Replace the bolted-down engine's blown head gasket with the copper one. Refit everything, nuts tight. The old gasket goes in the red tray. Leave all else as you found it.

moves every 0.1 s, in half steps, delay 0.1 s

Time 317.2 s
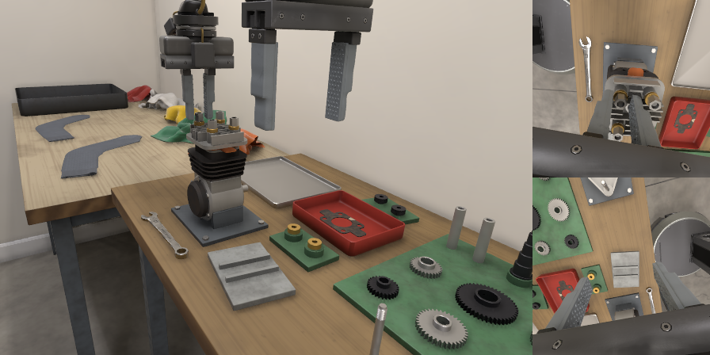C521 R512522341500600500416500446076e509436282 L476538412500600500586500550021e442446458

L500500500500406500500e498490496
L500500500500452500500
hold
hold
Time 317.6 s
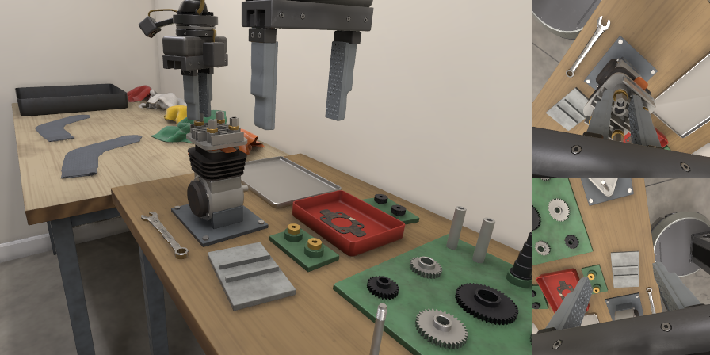C521 R512522341500600500416500446076e509436282 L476538412500600500548500587021e442445458

hold
L498500501500500500479
hold
L500500500
hold
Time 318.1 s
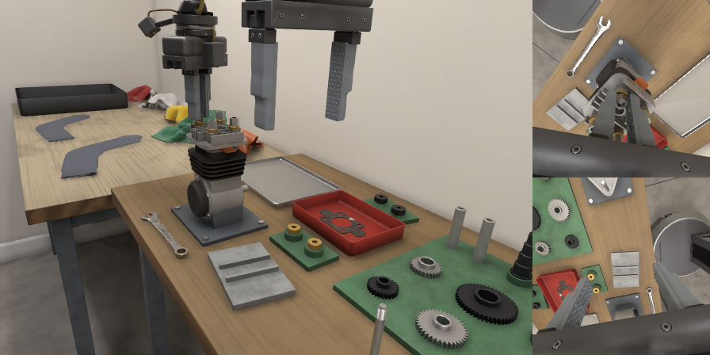C521 R512522341500600500416500446076e509436282 L476538412500600500549500587012e442445458

hold
hold
L500500500500526500500
L500500500500572500500
L500500500500608500500e495478489
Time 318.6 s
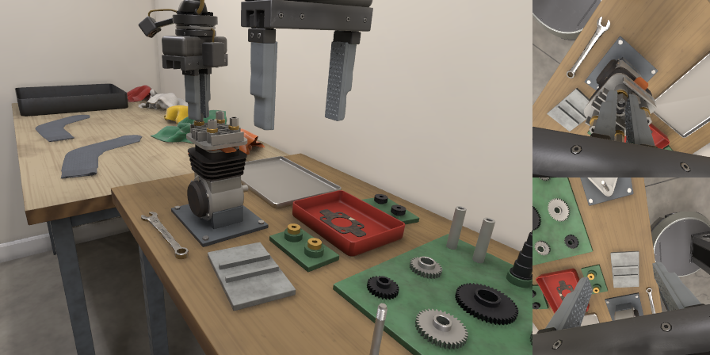C521 R512522341500600500416500446076e509436282 L476538412500600500554500584012e442445458

L500500500500618500500
L500500500500618500500
L500500500500618500500e496478486
L500500500500620500500
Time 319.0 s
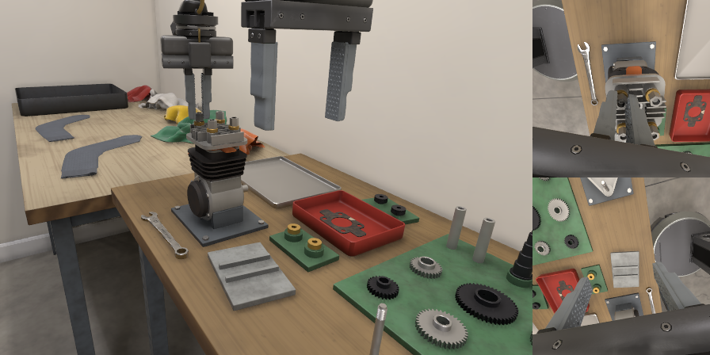C521 R512522341500600500416500446076e509436282 L476538412500600500598500518012e441441456

L500500500500618500500
L500500500500620500500e495476483
L498500501500620500500
L498500501500620500500
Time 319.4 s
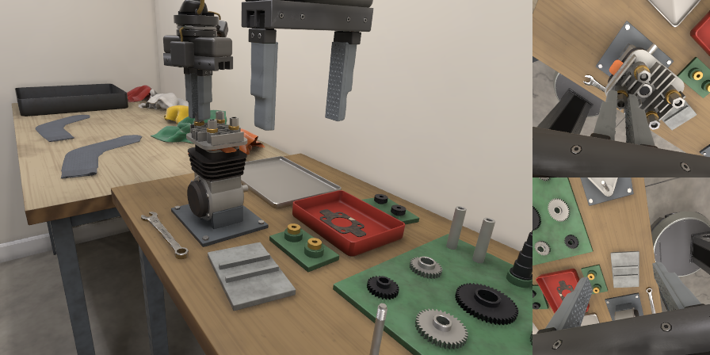C521 R512522341500600500416500446076e509436282 L476538412500600500577500436012e441436453

L498500501500620500500
L498500501500620500500e496478480
L498500501500620500500
L498500501500618500500
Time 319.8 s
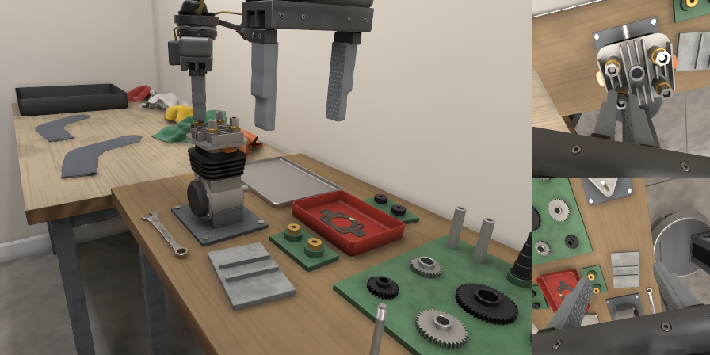C521 R512522341500600500416500446076e509436282 L476538412500600500500500400012e440432449

L498500501500618500500e495478478
L499500503500620500500
L499500503500620500500e498494496
L499500503500618500500
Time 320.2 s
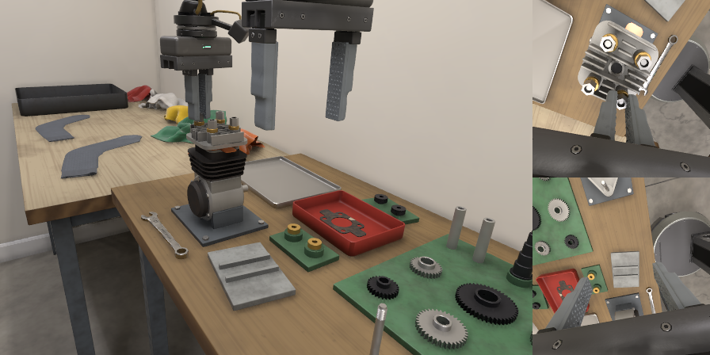C521 R512522341500600500416500446076e509436282 L476538412500600500423500436012e439428444

L499500503500620500500e500504504
L499500503500618500500
L499500503500620500500e500502504
L499500503500618500500
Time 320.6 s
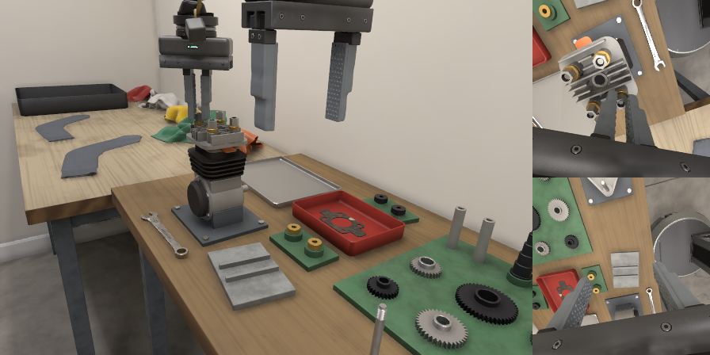C521 R512522341500600500416500446076e509436282 L476538411500600500402500518012e439428444

L501500502500618500500
L501500502500594500500
L501500502500546500500
L501500502500512500500
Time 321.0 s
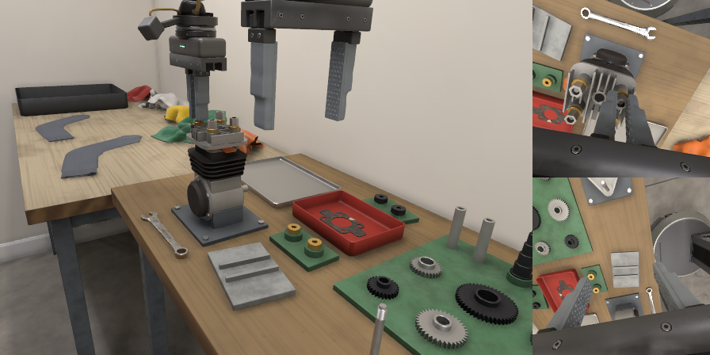C521 R512522341500600500416500446076e509436282 L476538412500600500445500583012e439426443

hold
L501500502500500500500
hold
L501500502500500500510
L501500502500500500509
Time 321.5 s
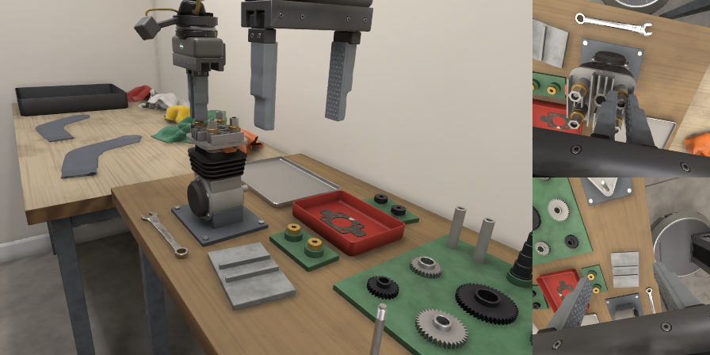C521 R512522341500600500416500446076e509436282 L476538412500600500450500586012e439426443

hold
hold
L500500500500474500500
L500500500500430500500
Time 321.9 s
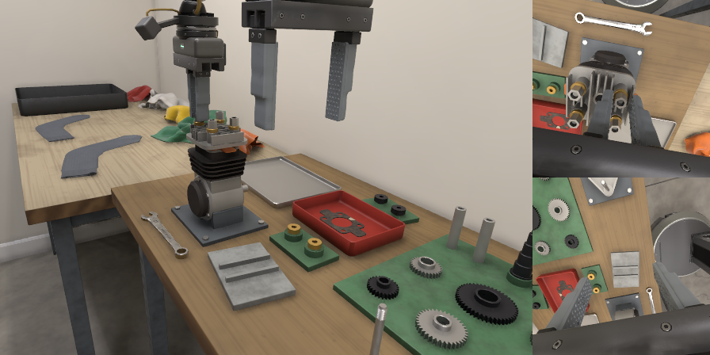C521 R512522341500600500416500446076e509436282 L476538412500600500450500586021e438426443

L500500500500398500500
L500500500500388500500
L498500501500386500500
L500498500500386500500
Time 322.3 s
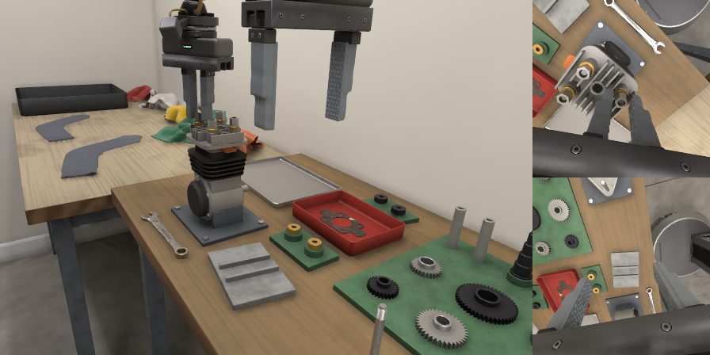C521 R512522341500600500416500446076e509436282 L476538412500600500408500539021e439430447

L499500498500386500500
L499500498500386500500e504516514
L498500501502386499500
L500500500502384499500
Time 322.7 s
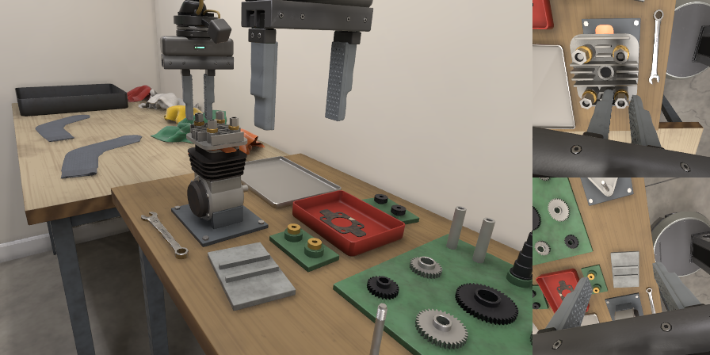C521 R512522341500600500416500446076e509436282 L476538412500600500409500458021e440434451

L500500500500386500500
L500500500500388500500e504518514
L498500501500388500500
L500500500500386500500
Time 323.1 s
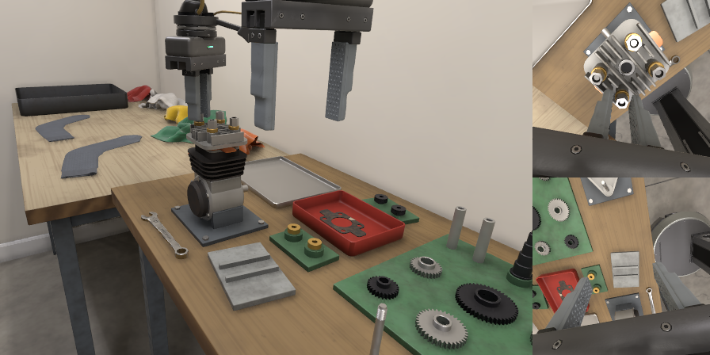C521 R512522341500600500416500446076e509436282 L476538412500600500471500404021e441438454

L500500500500384500500e503518512
L500500500500386500500
L500500500500386500500
L498500501500386500500
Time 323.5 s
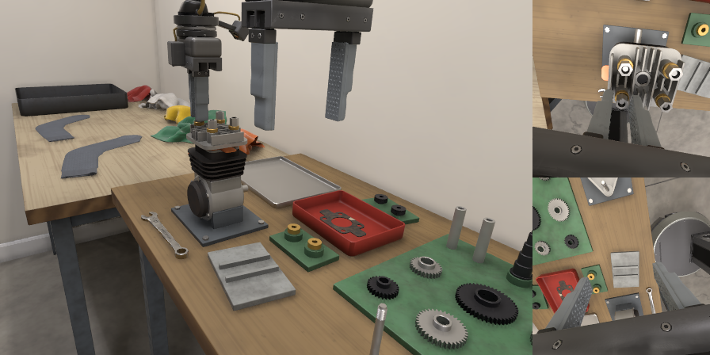C521 R512522341500600500416500446076e509436282 L476538412500600500551500414021e442442456

L500500500500386500500e504516505
L499500498500386500500
L500500500500410500500
L498500501500456500500
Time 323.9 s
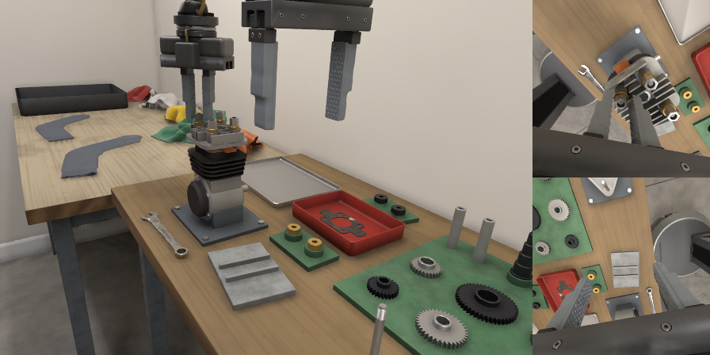C521 R512522341500600500416500446076e509436282 L476538412500600500598500481021e442446458

L500500500500488500500
hold
hold
L498500501500500500479
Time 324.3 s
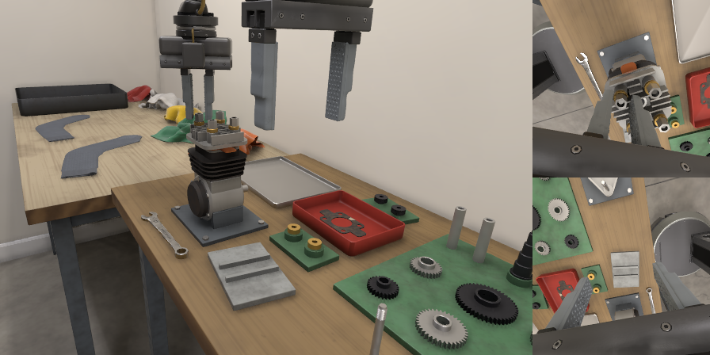C521 R512522341500600500416500446076e509436282 L476538412500600500600500501021e443447459

hold
hold
hold
hold
hold
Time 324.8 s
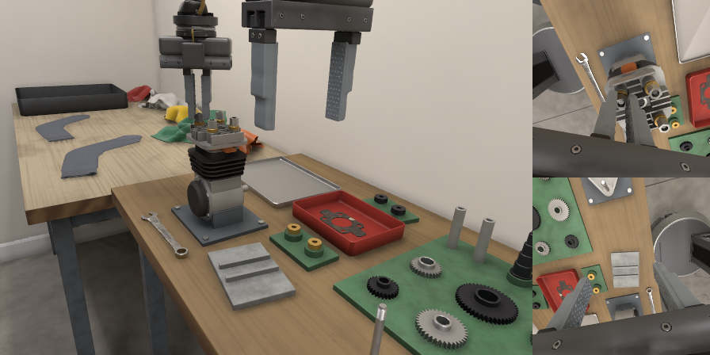C521 R512522341500600500416500446076e509436282 L476538412500600500600500501012e443447459

L500500500501526502500
L500500500500570500500
L500500500500602500500e496478491
L500500500500614500500
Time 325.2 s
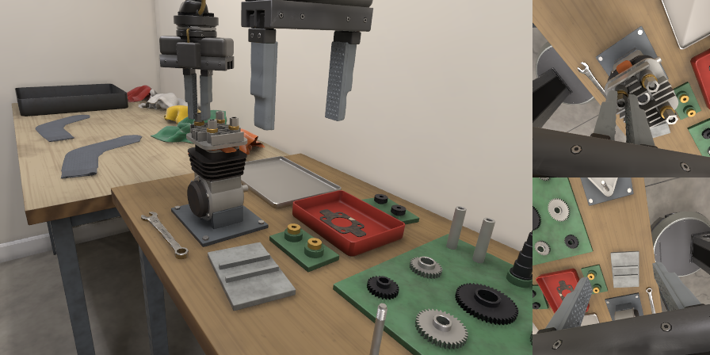C521 R512522341500600500416500446076e509436282 L476538412500600500595500468012e443447459

L498500501500616500500
L498500501500616500500
L498500501500616500500
L498500501500616500500e496474484
